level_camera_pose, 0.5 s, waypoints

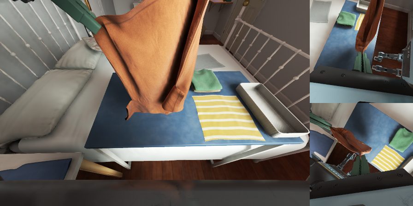R 92 -27 239, -29 95 14, 66 10 75, 3. L -120 61 246, 62 78 12, 9 7 -99, 3. Base. Head 0 52. Camera 1232, 0 78 62, 100 0 0
R523493310471595514566510575003 L470515311562578512509507401003 B500500500 E500500

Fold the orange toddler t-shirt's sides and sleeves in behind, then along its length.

R523494310470594513540500592003 L466507311549586512506511401004
